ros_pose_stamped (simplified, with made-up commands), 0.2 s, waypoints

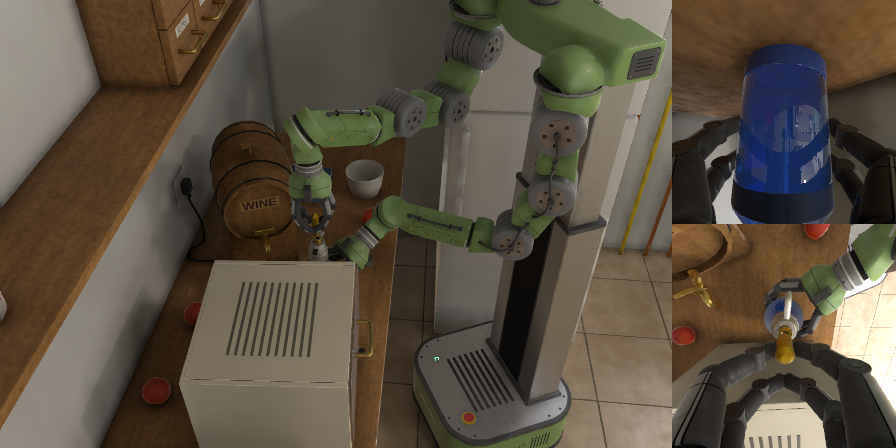R 590 56 298, 0 2 -100, -93 38 1, 12, tips 18 -13 146, 18 15 146, -18 5 145, -18 -5 145. L 581 42 84, 83 22 -51, -26 97 0, 79, tips 19 48 147, 18 -47 146, -18 -46 146, -18 46 146. Base. Camera 849 1197 1286, -20 -74 -65, -95 30 -4
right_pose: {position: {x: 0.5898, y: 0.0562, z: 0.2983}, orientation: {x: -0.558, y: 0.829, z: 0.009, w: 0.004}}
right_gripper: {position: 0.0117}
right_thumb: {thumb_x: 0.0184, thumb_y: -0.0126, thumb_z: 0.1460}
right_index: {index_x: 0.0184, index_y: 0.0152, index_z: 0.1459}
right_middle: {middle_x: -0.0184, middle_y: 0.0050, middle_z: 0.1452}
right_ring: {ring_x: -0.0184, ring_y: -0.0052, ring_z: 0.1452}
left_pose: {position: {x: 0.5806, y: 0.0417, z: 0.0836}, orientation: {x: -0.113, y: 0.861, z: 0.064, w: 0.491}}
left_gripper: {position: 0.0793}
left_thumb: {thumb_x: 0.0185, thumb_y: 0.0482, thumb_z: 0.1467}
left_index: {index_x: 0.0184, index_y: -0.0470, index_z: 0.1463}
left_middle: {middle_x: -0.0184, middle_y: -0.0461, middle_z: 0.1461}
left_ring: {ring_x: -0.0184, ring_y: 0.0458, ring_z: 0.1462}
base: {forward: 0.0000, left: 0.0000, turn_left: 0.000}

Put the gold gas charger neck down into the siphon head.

right_pose: {position: {x: 0.5888, y: 0.0564, z: 0.2900}, orientation: {x: -0.558, y: 0.829, z: 0.009, w: 0.004}}
right_gripper: {position: 0.0000}
right_thumb: {thumb_x: 0.0184, thumb_y: 0.0038, thumb_z: 0.1381}
right_index: {index_x: 0.0184, index_y: -0.0086, index_z: 0.1347}
right_middle: {middle_x: -0.0184, middle_y: -0.0166, middle_z: 0.1326}
right_ring: {ring_x: -0.0184, ring_y: 0.0163, ring_z: 0.1326}
left_pose: {position: {x: 0.5799, y: 0.0417, z: 0.0835}, orientation: {x: -0.113, y: 0.860, z: 0.065, w: 0.494}}
left_gripper: {position: 0.0647}
left_thumb: {thumb_x: 0.0184, thumb_y: 0.0239, thumb_z: 0.1435}
left_index: {index_x: 0.0204, index_y: -0.0110, index_z: 0.1403}
left_middle: {middle_x: -0.0164, middle_y: -0.0111, middle_z: 0.1391}
left_ring: {ring_x: -0.0164, ring_y: 0.0098, ring_z: 0.1382}
base: {forward: 0.0002, left: 0.0000, turn_left: 0.000}
